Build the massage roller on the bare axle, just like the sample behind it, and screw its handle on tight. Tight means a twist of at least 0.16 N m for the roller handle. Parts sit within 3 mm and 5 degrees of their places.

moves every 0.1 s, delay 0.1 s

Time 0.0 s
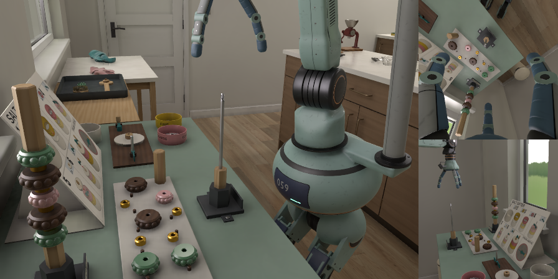C521 R505520421500600501553501415142t500418647i571541647m429541647e563467486

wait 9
R500501500t500501500i499500500m501500500
R499504498t500512500i490494500m510494500
R498509495500499500500
R496517490500497500500t500510499i491495499m509495499
R495522487500497500500t500507499i491495499m509495499
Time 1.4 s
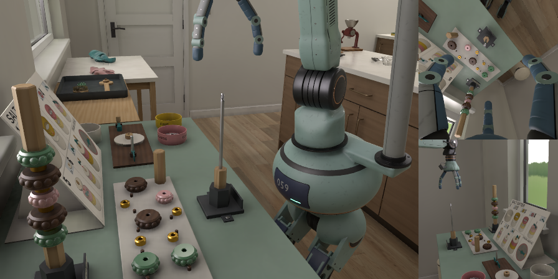C521 R505522420500600501553501415128t500428647i563536647m437536647e562467485

R495525486500497500500t500506500i490495500m510495500
R495526486500497500500t500506500i490494500m510494500
R495526486499497500500t500506500i489494500m511494500
R494526486499496500500t500507500i490494500m510494500
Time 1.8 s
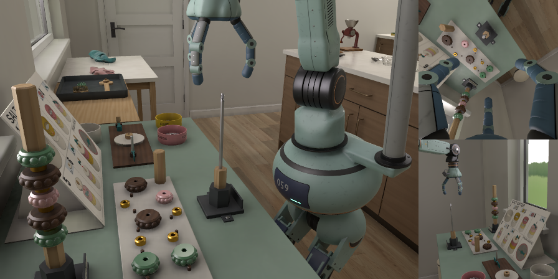C521 R502532414500600501557501418106t500436647i552530647m448530647e559469481

R494526486500496500500t500508500i490494500m510494500
R494526486500497500500t500508500i490494500m510494500
R495526485500497501500t500509500i491495500m509495500
R495525486499497501500t500509500i496497500m504497500
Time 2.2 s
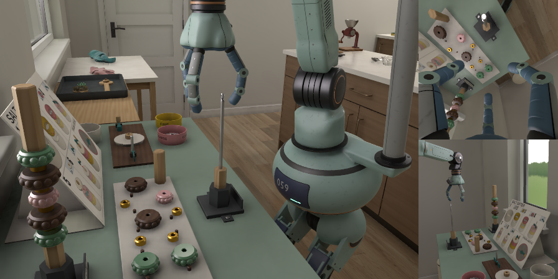C521 R500544408501600501561500421082t500445646i540523647m460523647e554471475

R495526486499497500500t500511500i497498500m503498500
R495525486500497500500t500502500i496498499m504498499
R495525486500496500500t500511498i483490495m517490495
R494526485499496500500t500502500i497499500m503499500
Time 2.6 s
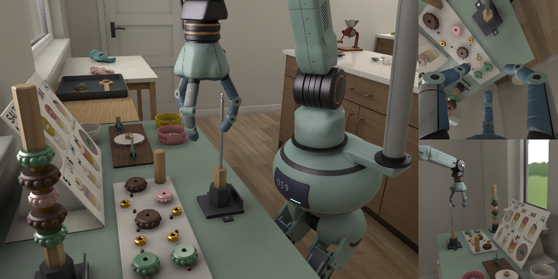C521 R498555402500600501565500424066t500456647i534520646m466520646e550475469

R494525486499497500500t500514498i488493497m512493497
R495526486500497500500t500500501i508505502m492505502
R495526486500497501500
R494526486500497501500
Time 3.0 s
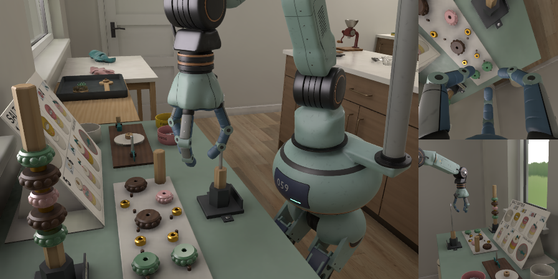C521 R495567396501600500569500428045t500465645i524514644m476514644e546479462

R494526486499497500500
R495526486499496500500
R495526486500496500500
R495526486500497500500
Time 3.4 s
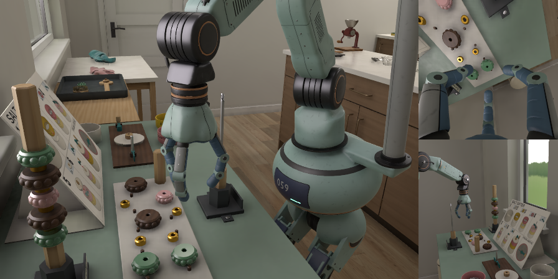C521 R493578390500600500573500431061t500461647i533519646m467519646e541485455

R495526486499497500500
R495526488499497501500
R496524491
R498522495500499500500
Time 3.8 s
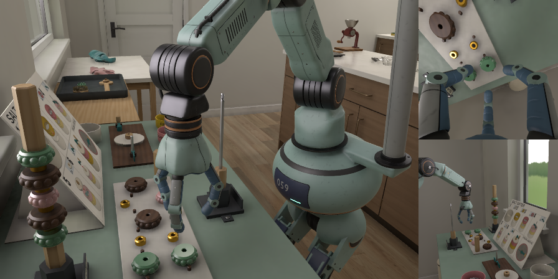C521 R490589384500600500576500435061t500461647i533519646m467519646e537492449

R500517498
R500510500
hold
hold
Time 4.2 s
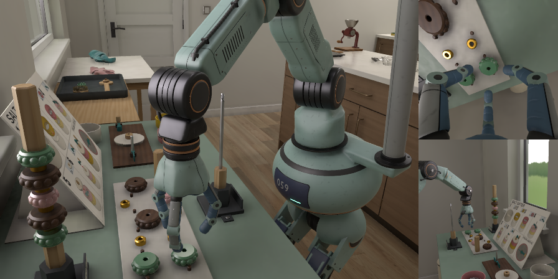C521 R490597383500600500577500436061t500461647i533520646m467519646e536495446

hold
R500501500
R500504500
R500506500500501500500
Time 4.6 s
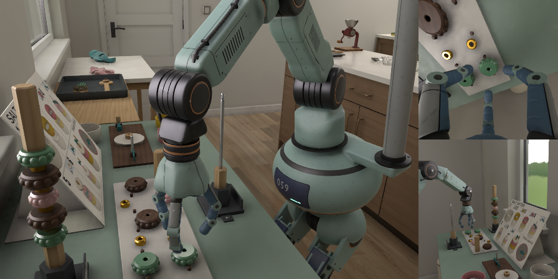C521 R490597383500600500577500436061t500461647i533519646m467519646e536496446

R500505500
R500505501500501500500
R500505501500501500500
R500505501500502500500
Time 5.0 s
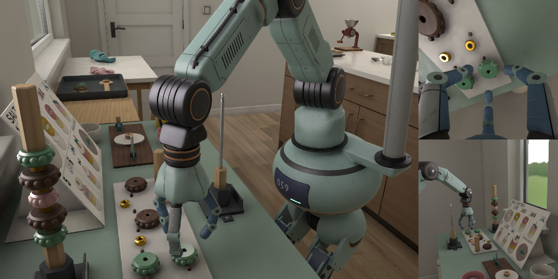C521 R490600383500600500576500434061t500461647i533519646m467519646e535496446

R501506501
R501506501500502500500
R500505500
R500506500500501500500
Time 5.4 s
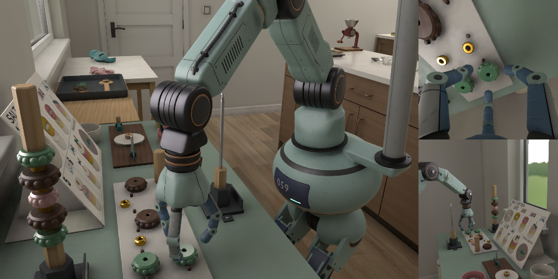C521 R490602383500600500574500432061t500461647i533519646m467519646e535497445

R500506500
R500506501
R500505501
R500506500
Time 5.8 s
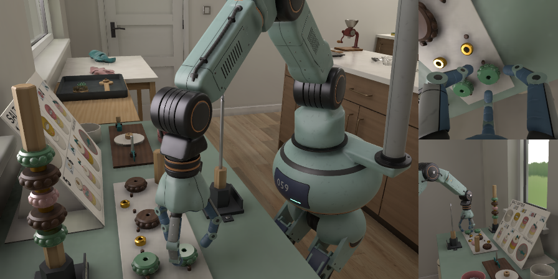C521 R490605384500600500573500432061t500461647i533519646m467519646e534498445

R500506499
R500505500
R500505500
R500505500
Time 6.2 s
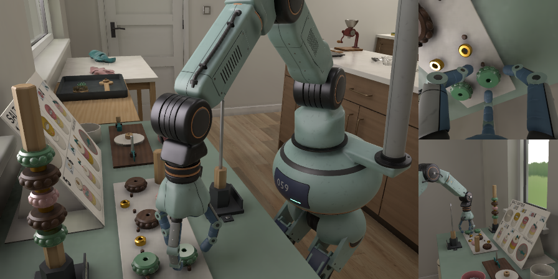C521 R490607384500600500573500432061t500461647i533519646m467519646e534499444

R500506500
R500506500
R500506500
R500505500
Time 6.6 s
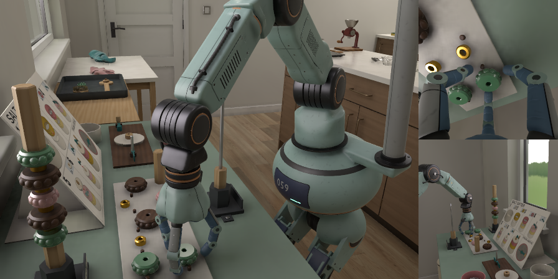C521 R490610384500600500573500432061t500461646i533519646m467520646e533500443

R500500500
hold
hold
hold
hold
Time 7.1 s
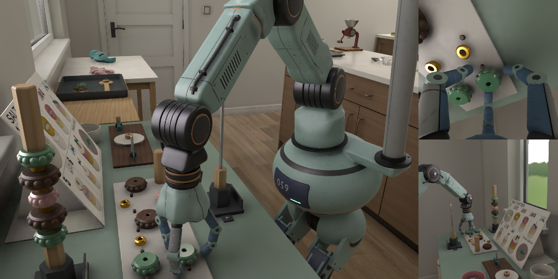C521 R490610384500600500573500432062t500461647i533519646m467520646e533500443

hold
R500499500
R500498500t500505500i496498500m504497500
R500498500
Rt500505500i496498500
Rt500505500i497498500m504498500
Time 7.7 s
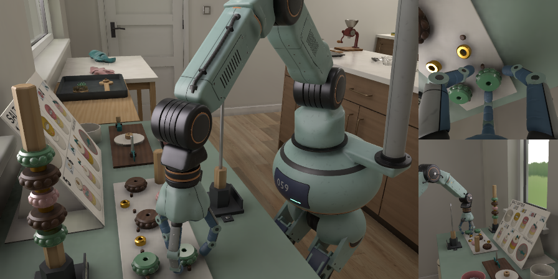C521 R490609384500600500573500432055t500464647i531518646m469518646e533500443

Rt500505500i497498500m504498500
Rt500505500i497498500
Rt500505500i497498500m499500500
Rt500501500i499499500m501499500
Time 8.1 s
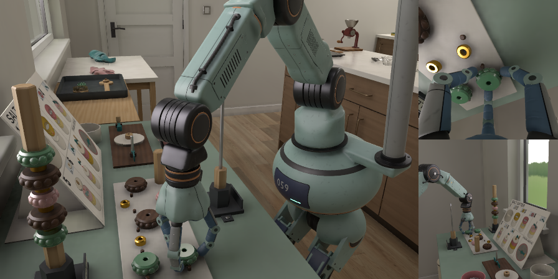C521 R490609383500600500573500432047t500470647i528516646m472516646e533500443

Rt500504498i495497498m506496498
Rt500507497i491494496m511493496
Rt500508497i489494496m512493496
hold
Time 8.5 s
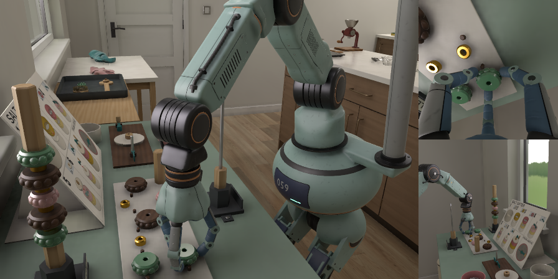C521 R490609384500600500573500432045t500471646i527516646m473516646e533500443

hold
R500494500t500510496i487493495m514492495
R500486501500501500500t500511496i486492495m515492495
R502475505500503500500
R504465510500505500500
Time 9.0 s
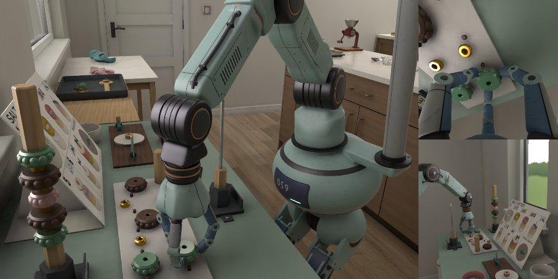C521 R490607384500600500573500432044t500472646i527516646m473516646e534499444

R506457518500508500500
R508453525500511500500
R509452528500513500500
R509453528501513500500
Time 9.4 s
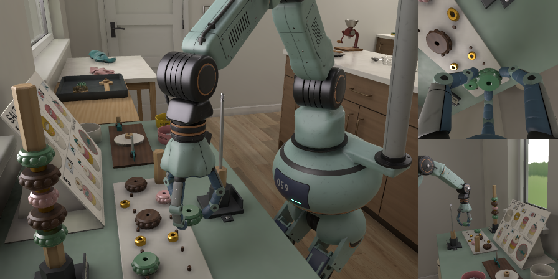C521 R493589391500600500565500424044t500471646i527515646m473516646e540487454

R510452529501513499500
R510452529501513499500
R510452529501513500500
R510453529501513500500
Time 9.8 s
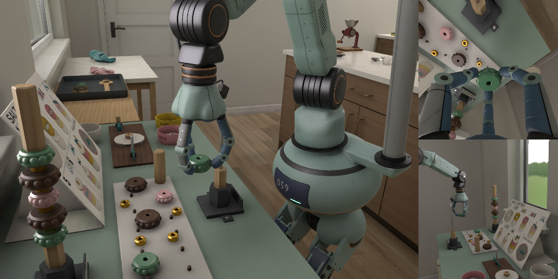C521 R497568403500600500549500413044t500471646i527515646m473516646e548476467

R509454529500513499500
R509453530500513499500
R511454530501514500500
R512456530501515500500
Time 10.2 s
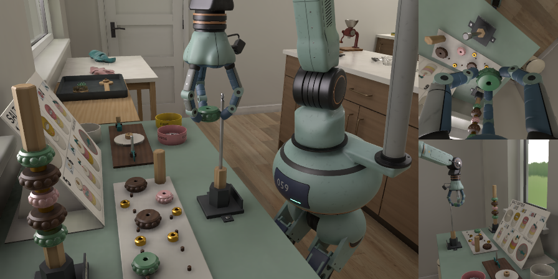C521 R501548416500600500530500405044t500471646i527515646m474516646e558469480

R511460528500514499500i485493495
R510465525500513499500
R509473520501511500500
R508480516501509500500
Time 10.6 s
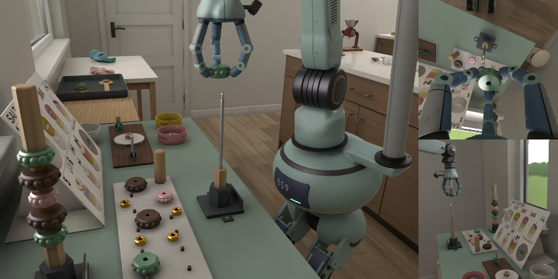C521 R506531428500600499510499400044t500472646i527516646m473516646e567465491

R505491510500506499500
R502500505500503499500
R500503501
hold
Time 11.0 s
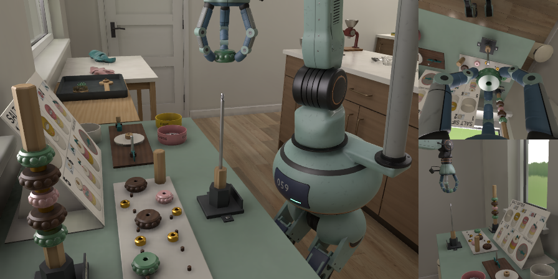C521 R509526433500600500500500400044t500472646i526516646m473516646e570465495

hold
hold
R500502500500495500500
R499504500500490500500
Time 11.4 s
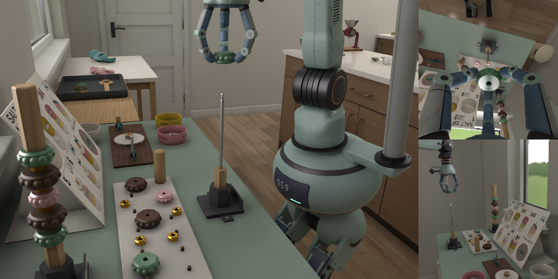C521 R509526432500600500501500400044t500472646i526516646m473516646e570465494

R499506500500486500500
R499507500500483501500
R500507500500481501500
R500507500500481500500
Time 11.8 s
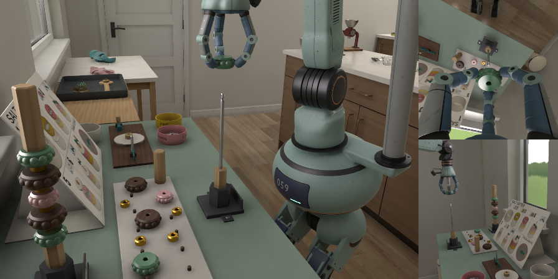C521 R508529432500600500523500403044t500472646i526516646m473516646e570465494

R499508500500481500500
R499508500500482500500
R500507500500481500500
R500507500500481500500
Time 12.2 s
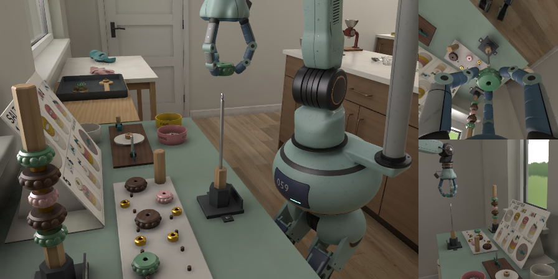C521 R508533433500600500550500413044t500472646i526516646m473516646e570465494

R499508500500482500500
R499508500500482500500
R500508500500481501500
R500507500500481501500
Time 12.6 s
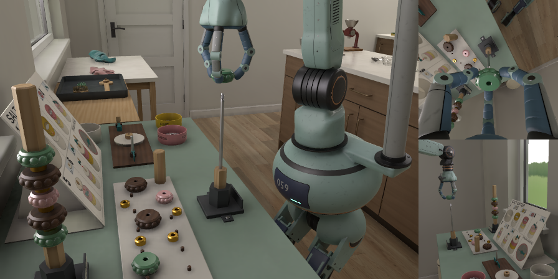C521 R508536433500600500572500431044t500472646i526516646m473516646e569465494

R500507500500481500500
R499507500500482500500
R499505500500487500500
R500503500500492500500
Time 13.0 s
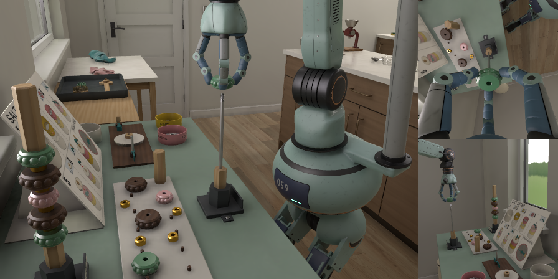C521 R508539432500600500588500453044t500472646i526516646m473516646e569465493

R500502500500496500500
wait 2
R500499500500500500500
R500500500
R501502500
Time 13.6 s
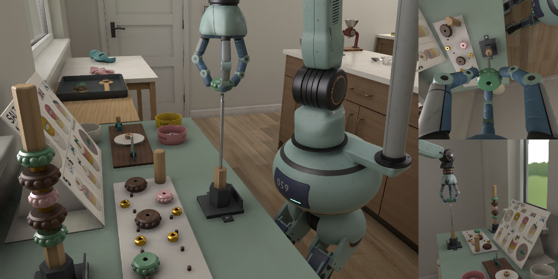C521 R508540432500600500591500458044t500472646i526516646m473516646e569465493

R501504499
R500505499
R500505500t500510497i485494495m515491494
R500505500
